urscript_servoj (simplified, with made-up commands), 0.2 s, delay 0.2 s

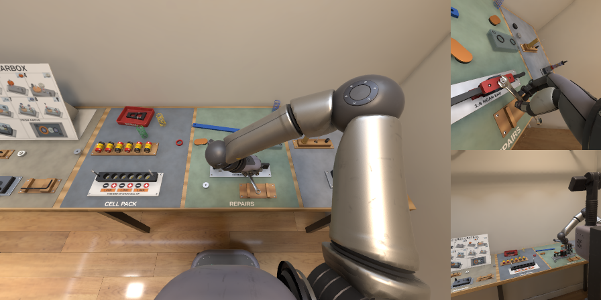R joints 116 15 48 117 90 87 -19, 397 -80 75, -5 -5 -100, 35 -94 3, 7, tips 12 29 104, 20 48 106, 5 49 104, -8 36 49. Torso joints 781. Base. Head 0 56. Camera 122 -1 620, 56 0 -83, 0 -100 0
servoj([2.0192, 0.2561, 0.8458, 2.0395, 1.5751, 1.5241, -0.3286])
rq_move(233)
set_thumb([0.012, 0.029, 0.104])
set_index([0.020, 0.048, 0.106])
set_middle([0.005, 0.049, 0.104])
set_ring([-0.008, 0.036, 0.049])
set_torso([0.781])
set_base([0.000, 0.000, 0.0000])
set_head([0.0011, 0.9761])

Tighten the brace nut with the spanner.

servoj([1.9518, 0.2118, 0.9102, 1.8844, 1.7738, 1.6111, -0.1527])
rq_move(255)
set_thumb([0.013, 0.035, 0.102])
set_index([0.019, 0.045, 0.104])
set_middle([0.005, 0.046, 0.103])
set_torso([0.779])
set_base([0.000, 0.000, -0.0001])
set_head([-0.0004, 0.9737])
